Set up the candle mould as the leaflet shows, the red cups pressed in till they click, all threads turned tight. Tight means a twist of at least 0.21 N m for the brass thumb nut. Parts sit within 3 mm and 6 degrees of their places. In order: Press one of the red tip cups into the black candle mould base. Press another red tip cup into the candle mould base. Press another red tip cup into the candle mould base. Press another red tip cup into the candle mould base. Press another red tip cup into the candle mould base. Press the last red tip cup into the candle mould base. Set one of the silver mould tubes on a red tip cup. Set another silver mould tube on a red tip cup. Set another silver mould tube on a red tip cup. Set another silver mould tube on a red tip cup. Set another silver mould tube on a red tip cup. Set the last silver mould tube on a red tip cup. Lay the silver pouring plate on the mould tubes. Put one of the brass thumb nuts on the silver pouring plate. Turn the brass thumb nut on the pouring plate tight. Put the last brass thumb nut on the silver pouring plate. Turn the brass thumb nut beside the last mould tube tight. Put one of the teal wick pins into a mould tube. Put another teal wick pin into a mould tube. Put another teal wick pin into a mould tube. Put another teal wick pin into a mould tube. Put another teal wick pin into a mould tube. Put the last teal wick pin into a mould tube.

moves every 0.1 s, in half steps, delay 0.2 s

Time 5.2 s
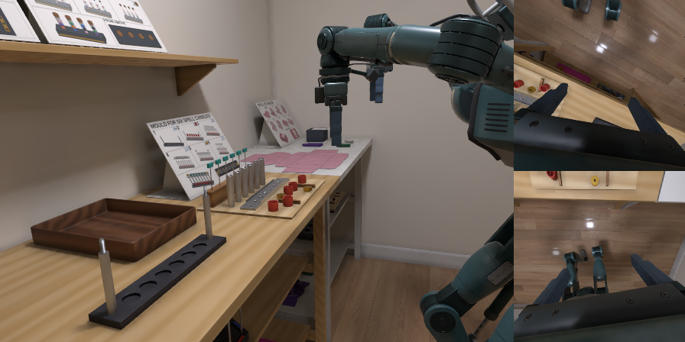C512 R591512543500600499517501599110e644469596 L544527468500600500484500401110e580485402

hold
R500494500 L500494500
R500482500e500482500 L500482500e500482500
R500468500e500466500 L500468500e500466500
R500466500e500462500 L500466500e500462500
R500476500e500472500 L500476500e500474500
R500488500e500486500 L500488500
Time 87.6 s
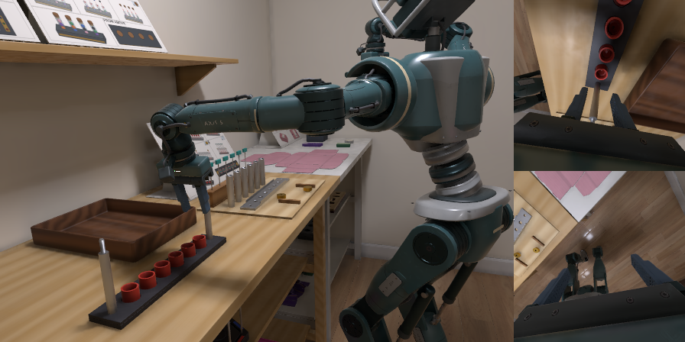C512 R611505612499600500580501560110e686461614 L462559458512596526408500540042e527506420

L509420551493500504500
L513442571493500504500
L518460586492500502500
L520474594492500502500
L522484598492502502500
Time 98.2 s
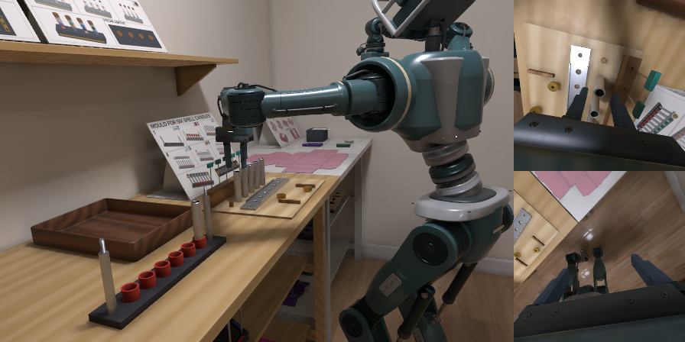C512 R611505612499600500580501560110e686462614 L482557543500600499408500540041e494506469

L498540501
L501534502
L502520499
L500506500
hold
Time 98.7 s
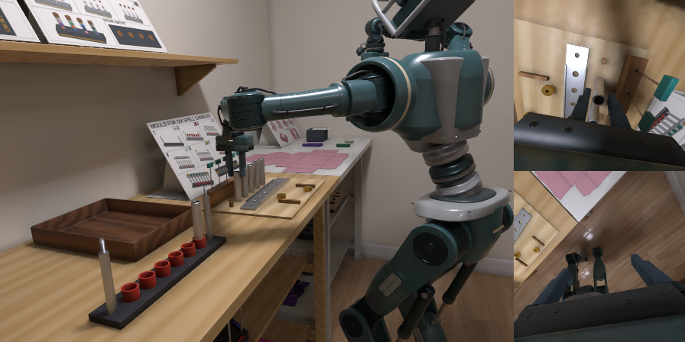C512 R610505612499600500580501560110e686462614 L482565543500600500409500541031e495508469

L500500500500500500479
hold
hold
hold
hold
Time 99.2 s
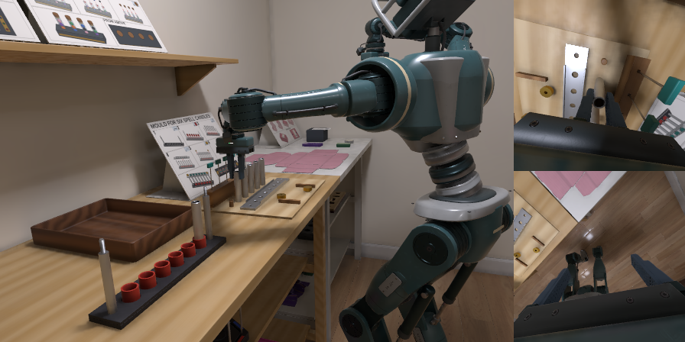C512 R611505612499600500580501560110e686462614 L482566543500600500409500541021e495508469

hold
L500466500
L499434496
L492422475
L486428448
L478442421
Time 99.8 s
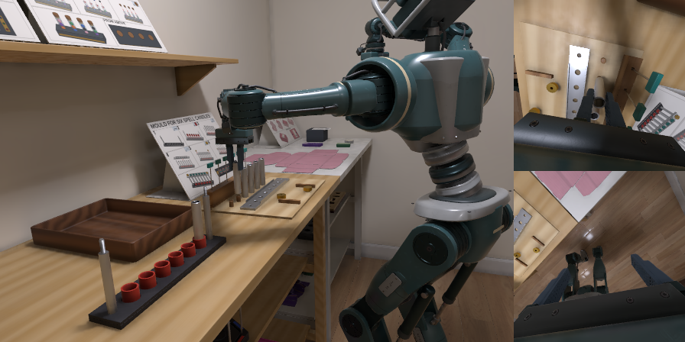C512 R611505612499600500580501560110e686462614 L482556542500600500409500541021e495507468

L476458407
L475468403
L473468404
L474466401
L474466401
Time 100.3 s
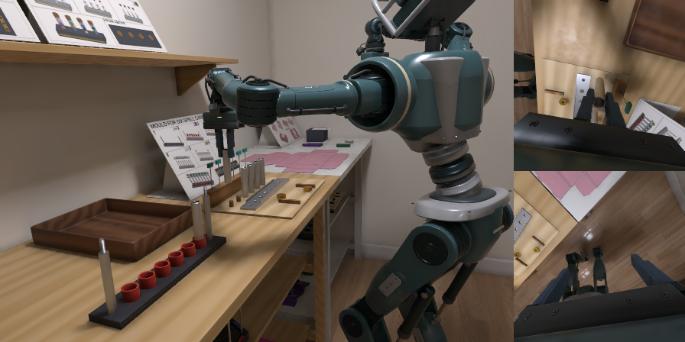C512 R611505612499600500580501560110e686462614 L475543519500600501409500541021e500503451

L472468402
L472466402
L474466401
L474468401
L474470401e523506472
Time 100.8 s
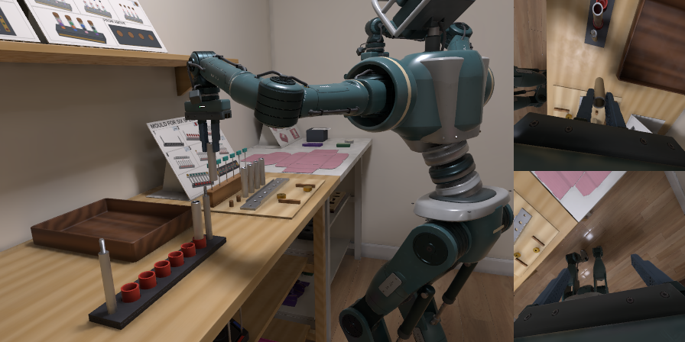C512 R611505612499600500580501560110e686462614 L468533492500600501409500541021e511503435

L474474401498500499500e522504477
Re502496499 L474488401e527488473
L474508401e535474470
L476534409e539468469
L478556421e534470475
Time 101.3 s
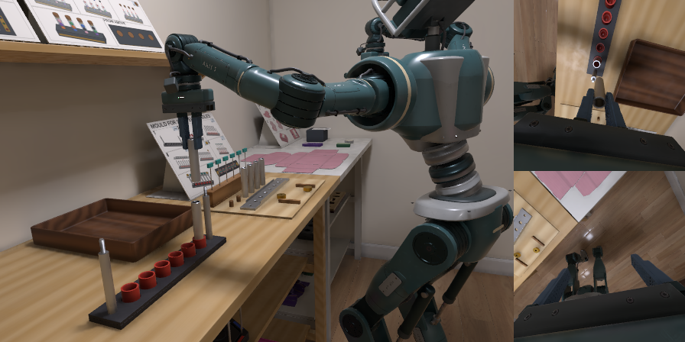C512 R611505612499600500580501560110e686461614 L461528464501600501409501541021e519502427

L485574444
L491584465
L495576485
L498560492
L499540498
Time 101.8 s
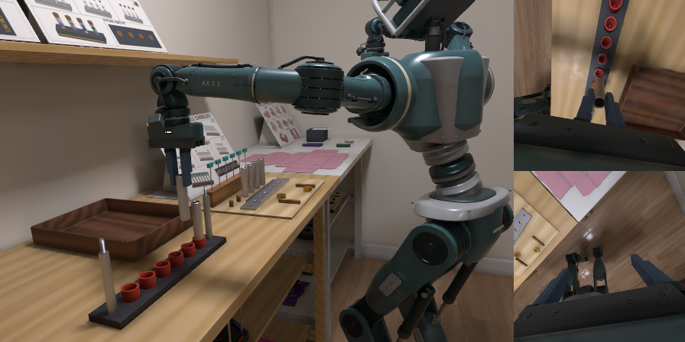C512 R611505612499600500580501560110e686461614 L457546447501600500409501541021e527497421

L502524499
L502512501
hold
hold
hold
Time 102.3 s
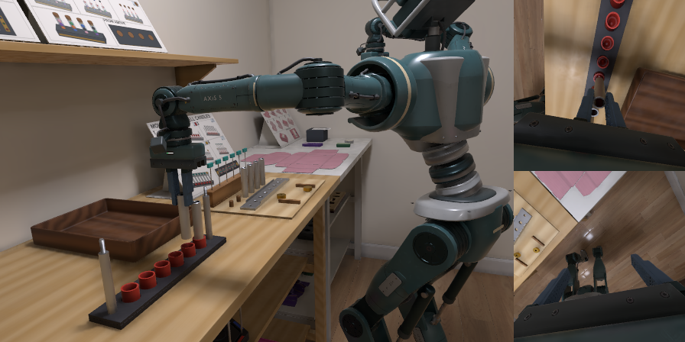C512 R611505612499600500580501560110e686461614 L457555447500600500409500541021e527497420

L500514500
L502528499
L502526499
L500516500
L501512502
L501512502
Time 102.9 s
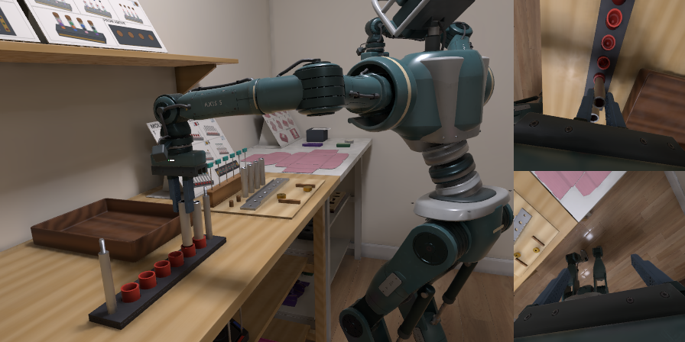C512 R610505612499600500580501560110e686461614 L457559447501600500409501541021e527497420

L500512500
L500510500
L500506500
hold
hold
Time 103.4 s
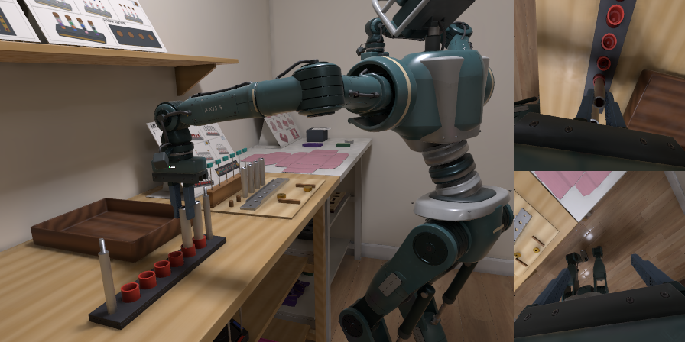C512 R611505612499600500580501560110e686461614 L457562447500600500409500541021e527497421

L500502500500500500510
L500502500500500500507
hold
hold
L500482500500500500508
L500454500
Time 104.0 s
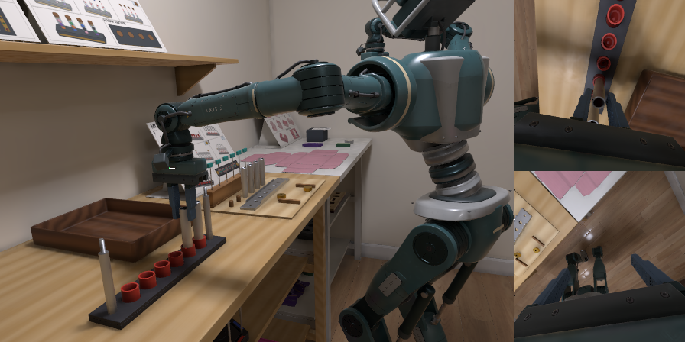C512 R611505612499600500580501560110e686461614 L457563447500600500409500541028e527497421

L505440517500500500511
L515448550
L522462577e488506508
L524472591e483510512
L525478595e474508518
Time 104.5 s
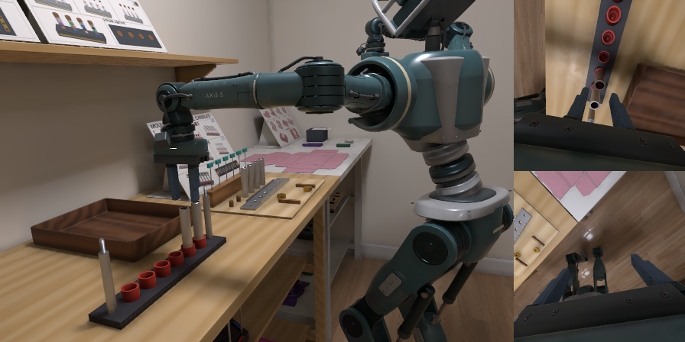C512 R611505612499600500580501560110e686461614 L459552452500600500409500541039e527496421

L527486596
L528492598
L528498598
L526502599
L528506598
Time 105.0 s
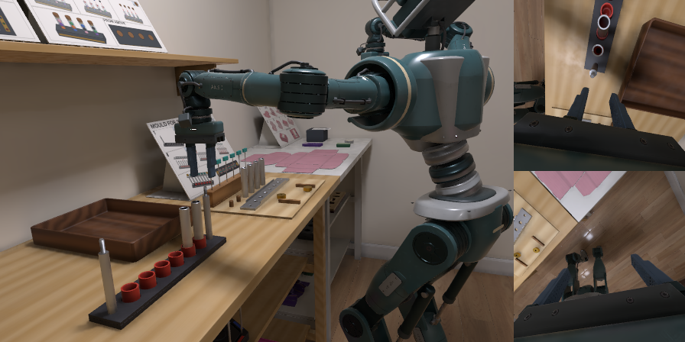C512 R611505612499600500580501560110e686461614 L466546478500600500409501541039e520499426

L527508596502500501500
L527508596
L527506596500500500503
L525506597
L526508599
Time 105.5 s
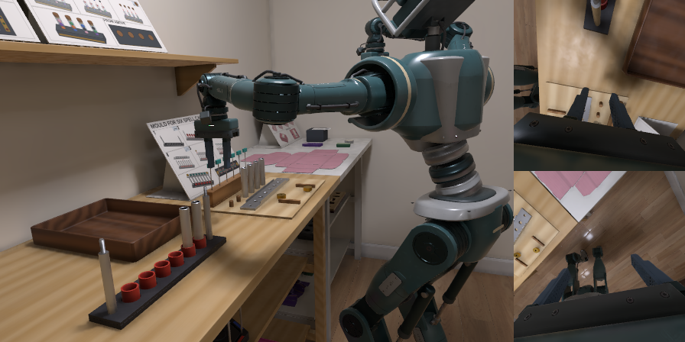C512 R611505612499600500580501560110e686461614 L473548505500600500409500541039e508502439

L527508596
L528506598
L528506598e473508583
L527506594e480504579
L525504589502500501500e487510579
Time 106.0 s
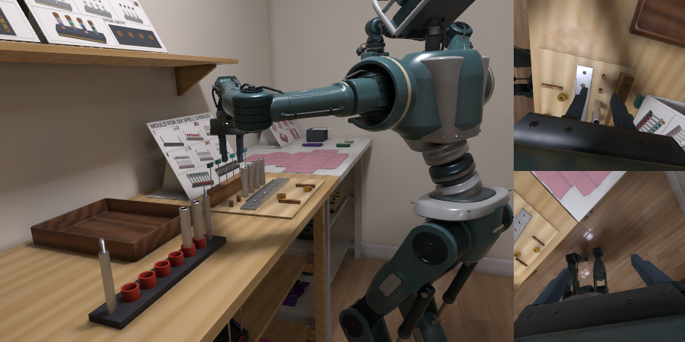C512 R611505612499600500580501560110e686461614 L481549533500600499409501541042e497508460

L520512571e493514565
L513524548e497512545
L508530527e500510519
L503524510
L500514500
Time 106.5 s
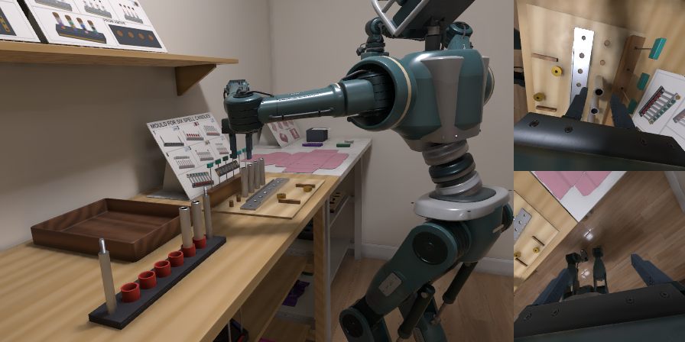C512 R611505612499600500580501560110e686461614 L487553554500600500409500541042e493510480

L499506498
hold
hold
L500520500500498500500
L501540502499498498489
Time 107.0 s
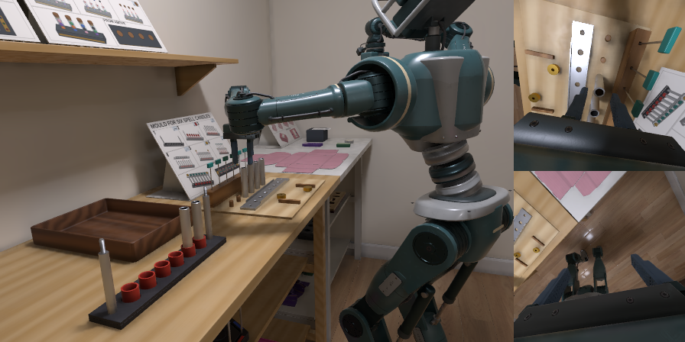C512 R611505612499600500580501560110e686461614 L487556555500600500409500541042e493511480

L501544502
L500536500
L502520499
L500506500
hold
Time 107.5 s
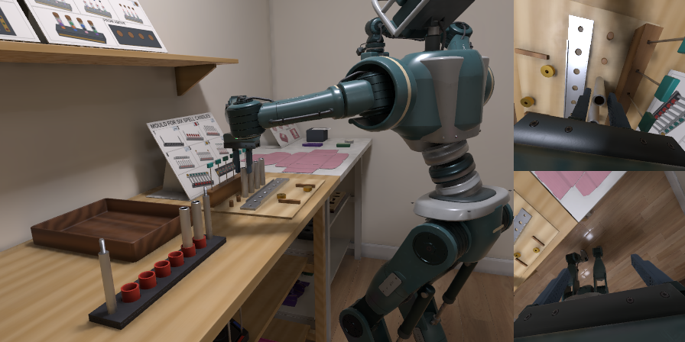C512 R610505612499600500580501560110e686461614 L487565555501600500408501540031e494514480

L500500500500500500479
hold
hold
hold
hold
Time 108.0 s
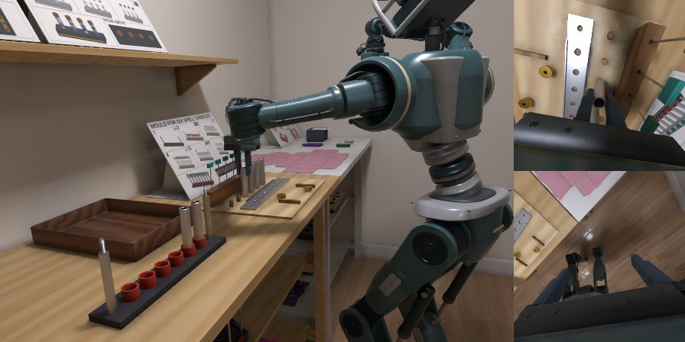C512 R611505612499600500580501560110e686461614 L487566555501600500408501540022e494514480

hold
L500466500
L499434496
L492422473
L484428446
L476444422
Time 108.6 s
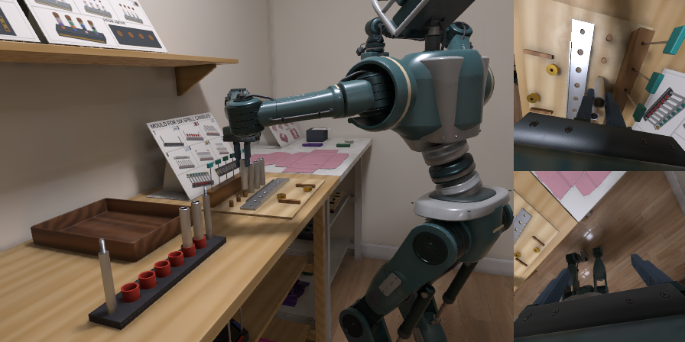C512 R611505612499600500580501560110e686461614 L487556554501600500408500540021e493512480

L474462408
L473468404498500501500
L472470402
L470468401
L472470402
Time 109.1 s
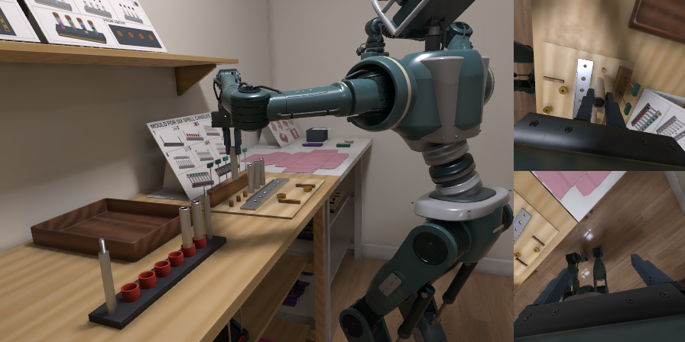C512 R611505612499600500580501560110e686461614 L480543531500600500408500540021e496507462

L472468402
L472468402
L470468402
L470470402
L470470402e533496457
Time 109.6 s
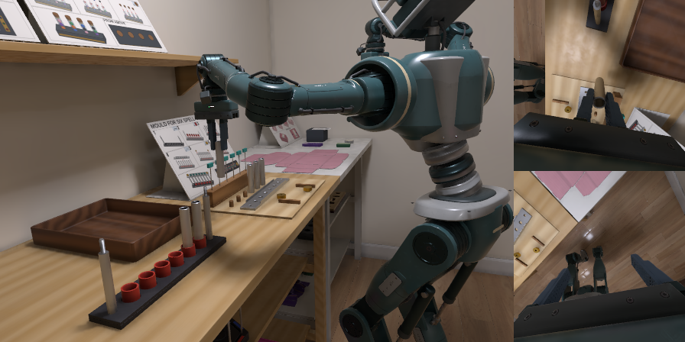C512 R611505612499600500580501560110e686461614 L472535503500600500408500540021e506502442

L470468402e531502463
L472472402
L471476400e532488469
L471486400e533472471
L471498398e534464473
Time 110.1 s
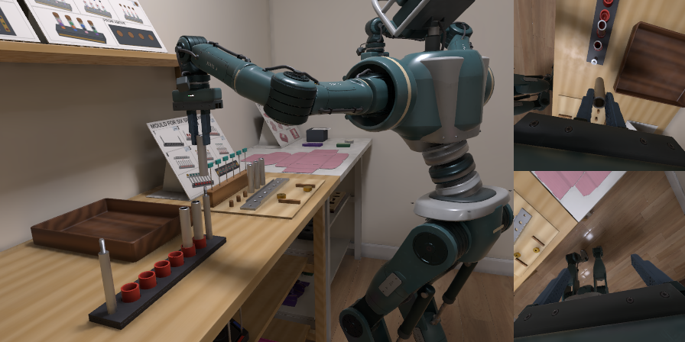C512 R611505612499600500580501560110e686461614 L464527476500600501408500540021e515501430

L470512401498500501500e537456476
L470524402e534456481
L474538408e525474486
L477554419e514490491
L483574445e508504493
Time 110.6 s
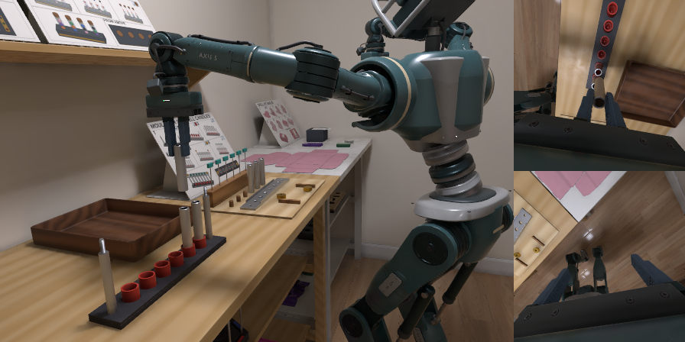C512 R611504612499600500580501560110e686461614 L457530448500600500408500540021e525491423

L490584467
L495576485
L500562492
L501542498
L500524500
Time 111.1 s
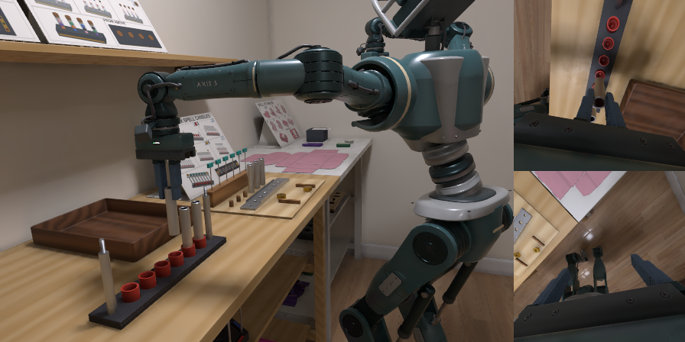C512 R610505612499600500580501560110e686461614 L453550436500600500408500540021e527491421

L501510502
hold
hold
hold
L498516501
L494532502
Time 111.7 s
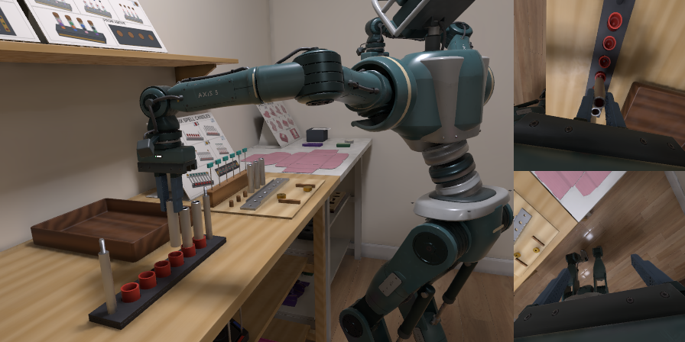C512 R611505612499600500580501560110e686461614 L453554436500600500408500540021e527492421

L494528502
L498516501
L502512499
L502512499
L500510500
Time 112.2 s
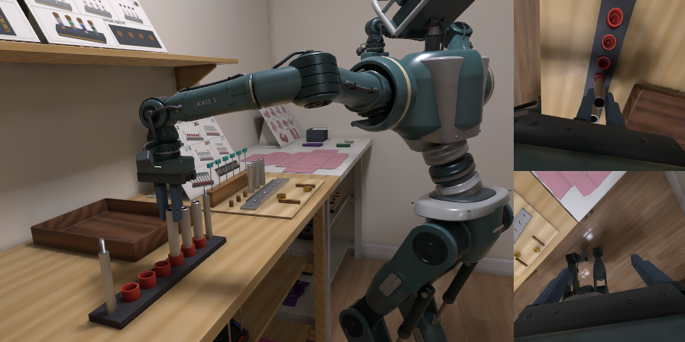C512 R610505612499600500580501560110e686461614 L453560437500600500408500540021e526493422

L500510500
L500506500
hold
hold
L500502500500500500510
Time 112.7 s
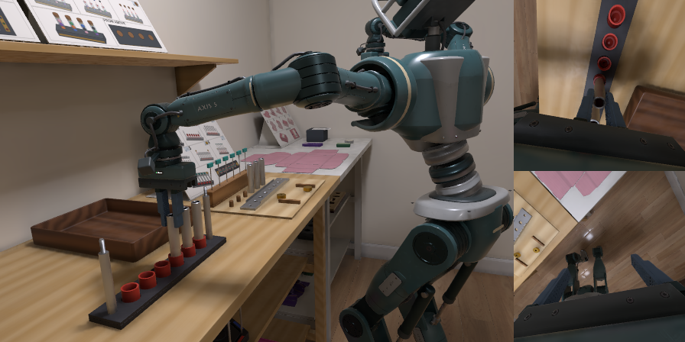C512 R611505612499600500580501560110e686461614 L453563437500600500408500540021e526494422

L500502500500500500507
hold
hold
L501482502500500500510
L502450508
